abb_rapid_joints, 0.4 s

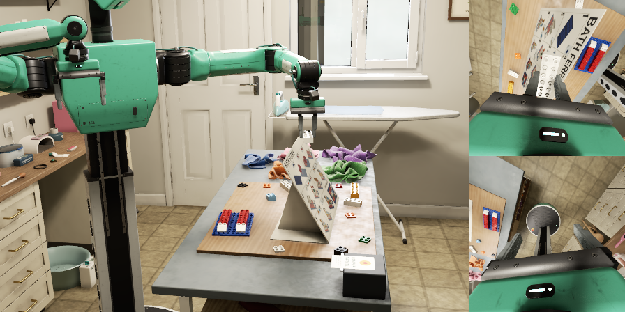R joints 111 41 -83 126 -66 97 -93, 404 -130 1347, 0 0 -100, 0 -100 0, 110. L joints 81 92 -82 106 -90 89 -12, 444 584 1178, 0 0 -100, -44 -90 -1, 31. Torso joints 832. Base. Camera 1979 -308 1604, -89 36 -27, 39 92 -3
T_ROB_R: MoveAbsJ [110.6,40.9,-83.4,125.9,-65.5,96.7,-92.7], vmax, fine, tool0;
T_ROB_R: g_MoveTo 110.0;
T_ROB_L: MoveAbsJ [81.0,92.1,-81.9,106.0,-90.3,88.7,-12.3], vmax, fine, tool0;
T_ROB_L: g_MoveTo 30.6;
Set_torso [832.4];
Set_base [0.0,0.0,0.0];

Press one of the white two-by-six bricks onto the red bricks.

T_ROB_R: MoveAbsJ [110.8,40.8,-83.3,125.6,-65.2,96.9,-92.8], vmax, fine, tool0;
T_ROB_L: MoveAbsJ [80.2,96.7,-79.5,125.2,-88.6,89.9,15.6], vmax, fine, tool0;
T_ROB_L: g_MoveTo 20.6;
Set_torso [829.5];
